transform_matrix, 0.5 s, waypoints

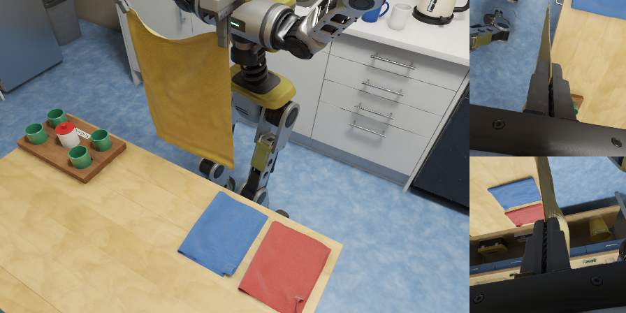R 355 -142 1282, -8 50 -86, -99 -16 0, 2. L 308 150 1272, 0 0 -100, 99 15 0, 2. Base. Camera 886 656 1691, -54 -44 -72, -64 77 1
right matrix: 0.137 -0.987 -0.080 0.355 -0.854 -0.158 0.496 -0.142 -0.503 0.000 -0.865 1.282; gripper: 0.002
left matrix: -0.153 0.988 -0.004 0.308 0.988 0.153 -0.002 0.150 -0.001 -0.004 -1.000 1.272; gripper: 0.002
base: 0.000 0.000 0.000

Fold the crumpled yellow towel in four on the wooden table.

right matrix: 0.135 -0.988 -0.079 0.352 -0.854 -0.157 0.496 -0.145 -0.503 0.000 -0.865 1.274; gripper: 0.000
left matrix: -0.152 0.988 -0.004 0.305 0.988 0.152 -0.002 0.149 -0.001 -0.004 -1.000 1.264; gripper: 0.000
